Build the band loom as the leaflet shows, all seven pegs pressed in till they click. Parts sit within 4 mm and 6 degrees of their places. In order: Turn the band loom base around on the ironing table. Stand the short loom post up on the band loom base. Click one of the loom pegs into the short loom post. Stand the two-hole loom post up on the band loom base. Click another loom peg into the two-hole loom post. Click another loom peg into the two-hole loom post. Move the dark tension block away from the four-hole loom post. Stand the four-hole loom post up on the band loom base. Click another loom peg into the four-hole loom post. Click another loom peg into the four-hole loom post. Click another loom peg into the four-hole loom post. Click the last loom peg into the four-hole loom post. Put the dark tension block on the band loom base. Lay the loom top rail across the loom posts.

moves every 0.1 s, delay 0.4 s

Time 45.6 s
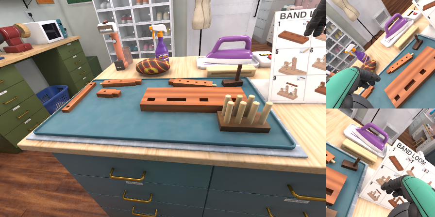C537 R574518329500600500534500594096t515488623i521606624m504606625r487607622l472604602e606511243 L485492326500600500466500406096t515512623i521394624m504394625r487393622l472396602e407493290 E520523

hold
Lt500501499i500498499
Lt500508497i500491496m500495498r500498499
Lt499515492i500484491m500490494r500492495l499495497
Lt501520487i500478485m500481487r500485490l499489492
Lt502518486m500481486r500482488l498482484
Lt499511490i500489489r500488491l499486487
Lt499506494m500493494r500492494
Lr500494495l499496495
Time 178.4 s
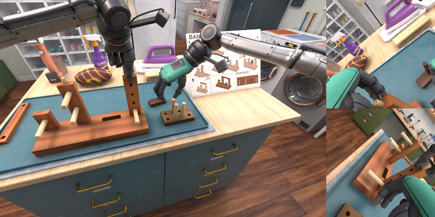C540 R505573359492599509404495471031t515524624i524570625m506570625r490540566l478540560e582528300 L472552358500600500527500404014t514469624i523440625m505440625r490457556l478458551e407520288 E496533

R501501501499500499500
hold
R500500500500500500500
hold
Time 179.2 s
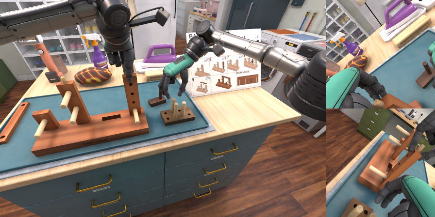C540 R509574364499599490404496473031t515524624i524570625m506570625r490540566l478540560e568528305 L472552358500600500527500404014t514469624i523440625m505440625r490457556l478458551e407519287 E496533

R501512501t500504500i500495500m500495500
R501513501t500504500i500495500m500495500
R501512500t500504500i500495500m500495500
R500509500t500504500i500495500m500495500
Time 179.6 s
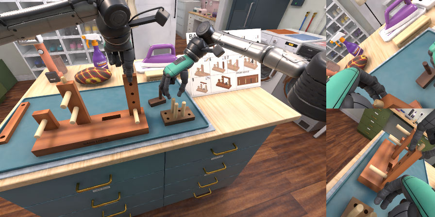C540 R509575364499599490404496473023t515527624i524566625m506566625r490540566l478540560e568529305 L472552358500600500527500404014t514469624i523440625m505440625r490457556l478458551e407519287 E496533

R500505500t500504500i500495500m500495500
Rt500504500i500495500m500495500
R500501500t500505499i499498499m500498499
Rt501514495i499495497m500495497r500500498l501500498
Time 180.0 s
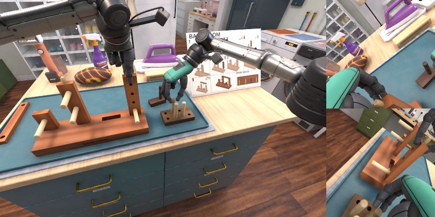C540 R509580364499599490404496474013t515532624i524560625m506560625r490540566l478540560e569531305 L472552358500600500527500404014t514469624i523440625m505440625r490457556l478458551e407519287 E496533

Rt502522491i498491496m499491495r500500497
R500499500t502522491i498490496m499490495l501501497
R500497500i498488496m499489495r500500497
R499493500501500500500m500488494r500500497l501500498
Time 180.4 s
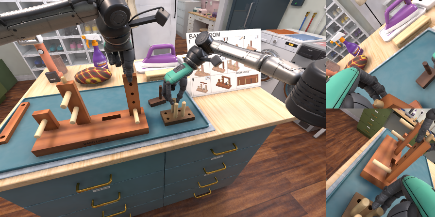C540 R509581364499600490404496474008t515533625i524557626m506557626r490540566l478540560e569532305 L472552358500600500527500404014t514469624i523440625m505440625r490457556l478458551e407519288 E496533

R498489499503500500500l500500498
R496487496507500501500i497489496r500500497l500500498e516489495
R493486493511499502500
R489488488516498504500r500501497l500501498
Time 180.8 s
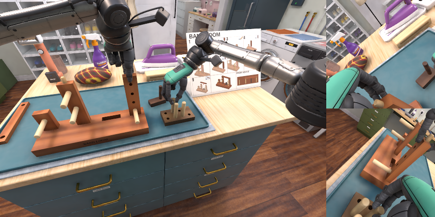C540 R509581364499600490404496474005t515537624i524557625m506557625r490540563l479540557e569532305 L472552358500600500527500404014t514469624i523440625m505440625r490457556l478458551e407519287 E496533

R486492484522497505500
R485497481525497505500
R484500478526497505500t503520492m498488494r499501498l500501498e533495482
R483502476527497506500e529495482
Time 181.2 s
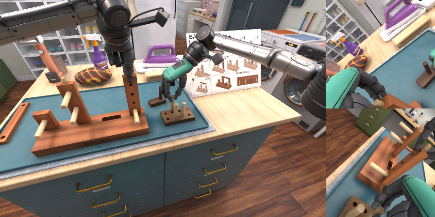C540 R507576363497600500404498473005t515536624i525556625m507557625r490540560l479540554e575529303 L472553358500600500527500404014t514469624i523440625m505440625r490457556l478458551e407519287 E496533

R483504476527497506500e525497483
R484504477526497506500r500502499e520497485
R485505479524496505500
R486505481523496505500
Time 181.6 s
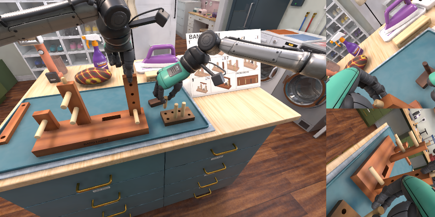C540 R501574357490593535405502469005t515536624i525556625m507557625r490541557l478541553e590526296 L472552358500600500527500404014t514469624i523440625m505440625r490457556l478458551e407519288 E496533

R486506481521497504500e508521496
R486506482521497504500e508541496
R485506485523497505500e506554494 Lt503478493i498514495
R483506486525498506500
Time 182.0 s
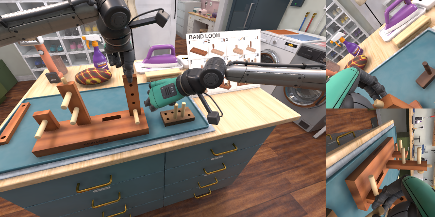C540 R493575348481571567406507466005t515537624i524556625m505557625r490543556l478542551e599525290 L472553358500600500527500404014t514469624i523440625m505440625r490457556l478458551e407519288 E496533

R483506488525498505500
R483506491524498505500
R486505494519499504500
R491504497512499502500
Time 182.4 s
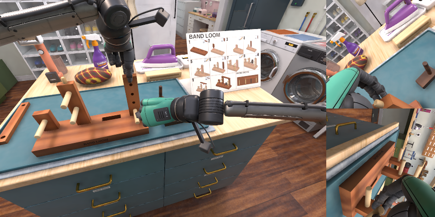C540 R487577341472545585407511464005t516537624i524557625m505556625r490543556l478542551e602540288 L472552358500600500527500404014t514469624i523440625m505440625r490457556l478458551e407519287 E496533

R494502499507499501500
R497501500504500501500
hold
Ri497488495
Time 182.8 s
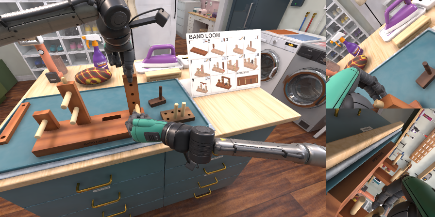C540 R479578336468513594407516466005t516537624i524557625m505556625r490543556l478542551e599560284 L472552358501600500527500404014t514470624i523440625m505440625r490457556l478458551e407519288 E496533

hold
hold
R499500502499499499500
R499499504498498499500
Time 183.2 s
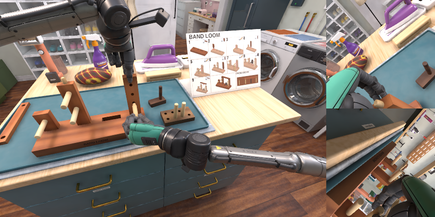C540 R478579336467506594407517467005t516537624i524557625m505556625r490543556l478542551e598564283 L472552358501600500527500404014t514470624i523440625m505440625r490457556l478458551e407519288 E496533

R499499505498499499500
R499500505
R498500505
R498500505
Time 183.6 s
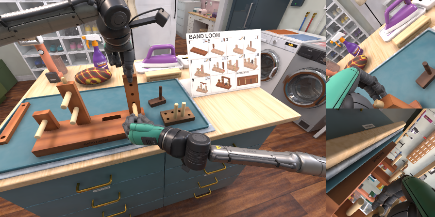C540 R478579336467507594407517466005t516537624i524556625m505556625r490543556l478542551e598564284 L472552358500600500527500404014t514470624i523440625m505440625r490457556l478458551e407519288 E496533

hold
hold
Rt501519493
hold
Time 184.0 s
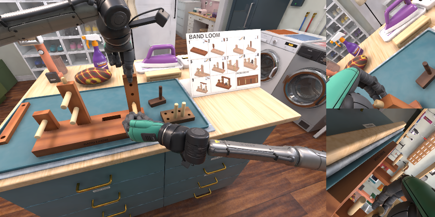C540 R477579339466508594408518465005t515537624i524556625m505556625r490543556l478542551e597562285 L472552358500600500527500404014t514470624i523440625m505440625r490457556l478458551e407519288 E496533

hold
R500500502
R500500503 L500501499
R500500505500499500500
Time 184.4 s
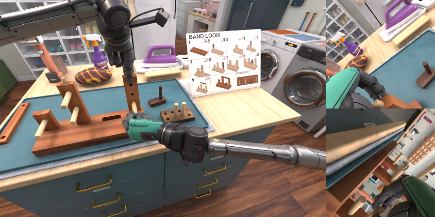C540 R477579339466508594408518465005t515537624i524556625m505556625r490543556l478542551e597562286 L472552358500600500527500404014t514470624i523440625m505440625r490457556l478458551e407519288 E496533

R500500507 L500502499
R499500507500499500500
R499500507 L501502499500501500500
R500500508 L501503499
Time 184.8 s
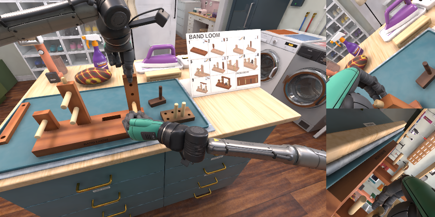C540 R477579339466508594408517465005t515536624i524556625m505556625r490543556l478542551e597562286 L472552358500600500527500404014t514469624i523440625m505440625r490457556l478458551e407519288 E496533

R500500508
R500499507500500500500
R499499506 L500503499
hold
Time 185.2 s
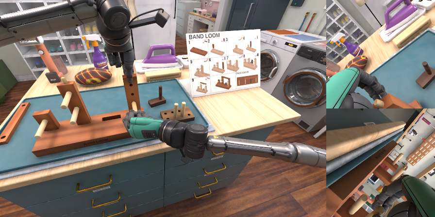C540 R477579341464509593409517463004t515536624i524556625m505556625r490543556l478542551e597561286 L472553358500600501526500404014t514469624i523440626m505439625r490457556l478458551e406519288 E496533

Ri496488495m500490495
R500500504t502515494i497491496m500492496
R500500502t501505499i499497499m500497499 L500502501
R500500500t500499500i501500500m500501500 L500501502
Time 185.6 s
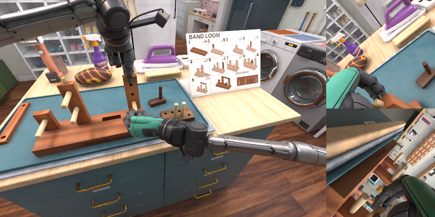C540 R477579342464509593409517463004t515536624i524556625m505556625r490543556l478542551e597561286 L472553358501600501526501404014t514469624i523440626m505439625r490457556l478458551e406519288 E496533

R499500500t500499500i501501500m500501500
Rt500498500i500502500m500502500
R500500497t500498500i500502500m500502500
R502500493t500495500i500507500m500506500r500499501l500499501
R504499489t501488500i500511500m500511500r500499502l500500503
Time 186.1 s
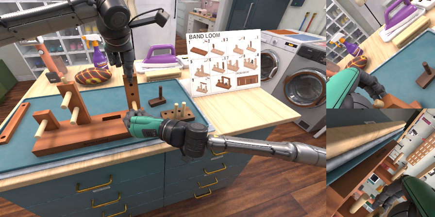C540 R477579341464508593409517463007t515535624i524557625m505558625r490543556l478542551e597561286 L472552359501600500526500403014t514469624i523440625m505440625r490457556l478458551e407519288 E496533

R506498486498501501500t501491500m501509500r500498506l500499504 Lt501479493m500510496
R509497485493504501500m501506500r500499504l501498506
R512495487488506502500t500499500r500497504
R514492494483508503500i499500500r500499505l500499502
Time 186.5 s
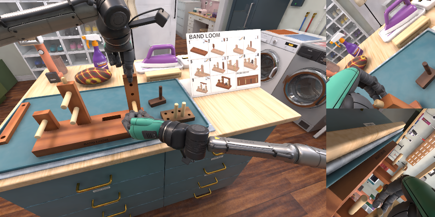C540 R477579339464509593409517463015t515531624i524562625m505562625r490543556l478542552e597561285 L472552358501600500526500403014t514469625i523440625m505440625r490457556l478458551e407519288 E496533

R516491501479510503500l500500502
R516491508476511503500
R516492512475512504500
R515493515475512504500r500500501l501499501e502477506
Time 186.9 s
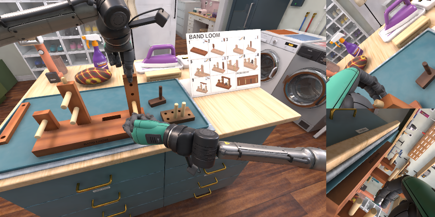C540 R482577334470520593406510468031t515523624i524570625m506570625r490540562l478540558e601560283 L472552359501600500526500403014t514469624i523440625m506440625r490457556l478458551e407519288 E496533

R515494516476512504500e501479505
R516495517476512504500
R516495517475512504500
R516496516475512504500
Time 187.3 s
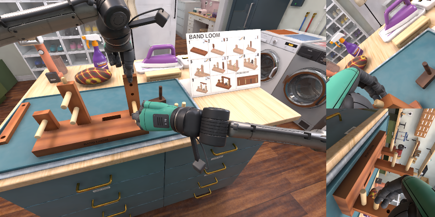C540 R490575337484551584401496483031t515524624i523569625m506570625r490540565l478540559e603552284 L472552359501600500526500403014t514469624i523440625m506440625r490457556l478458551e407519288 E496533

R515496515475512504500
R515497515475512504500
R516498516476511504500
R516499517476511504500
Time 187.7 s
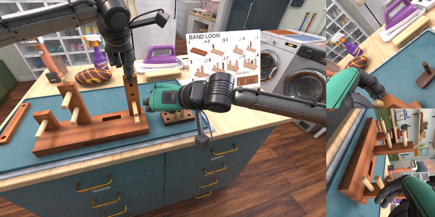C540 R497574344494578562401488505031t515524624i523569625m506570625r490540566l479539560e603544286 L472553359501600500526500403014t514469624i523440625m506440625r490457556l478458551e407519288 E496533

R516499518476512504500
R514500517478511504500
R512501515481509503500
R509501511486507502500
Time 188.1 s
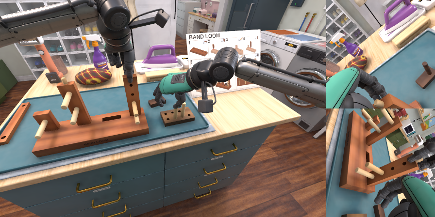C540 R504574349497595531405488527031t515524624i523569625m506570625r490540566l479539560e602541288 L472553359501600500526500403014t514469624i523440625m506440625r490457556l478458551e407519288 E496533

R506500507491505501500
R503500503
R501500501498501500500
R500500501
